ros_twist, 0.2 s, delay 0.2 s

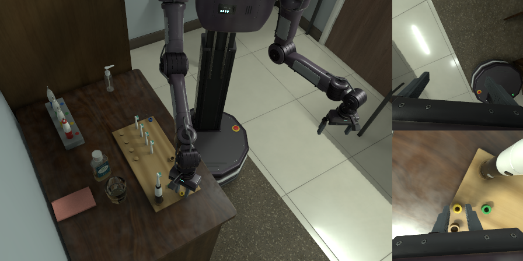R 614 -183 29, 12 -7 -99, -51 -86 1, 30. L 375 458 106, 0 0 -100, 0 -100 0, 110. Base. Camera 1217 -239 1256, -59 8 -80, 4 100 7

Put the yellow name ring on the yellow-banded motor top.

right_twist: {linear: {x: 0.000, y: 0.000, z: 0.000}, angular: {x: 0.00, y: 0.00, z: 0.00}}
right_gripper: {position: 0.008}
left_twist: {linear: {x: 0.000, y: 0.000, z: 0.000}, angular: {x: 0.00, y: 0.00, z: 0.00}}
left_gripper: {position: 0.110}
cmd_vel: {linear: {x: 0.000, y: 0.000}, angular: {z: 0.00}}
